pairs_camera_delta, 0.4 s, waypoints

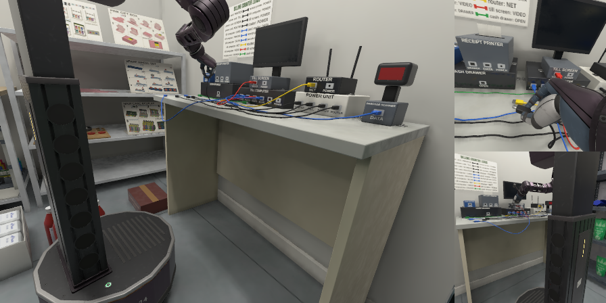R -90 -351 964, -13 62 77, 97 -6 22, 1, tips 13 29 104, 13 49 105, 6 38 53, -8 35 48, -18 34 44. Base. Camera 939, 6 -95 -31

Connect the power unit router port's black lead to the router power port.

position x=+70 y=+25 z=-72 rotation rx=-0.7 ry=+12.5 rz=+4.4 grip=-1 thumb thumb_x=+1 thumb_y=+11 thumb_z=-4 index index_x=+2 index_y=-10 index_z=-4 middle middle_x=+0 middle_y=+0 middle_z=+0 ring ring_x=+0 ring_y=+0 ring_z=+0 little little_x=+0 little_y=+1 little_z=-1 | base forward=+0 left=+0 turn_left=+0.0
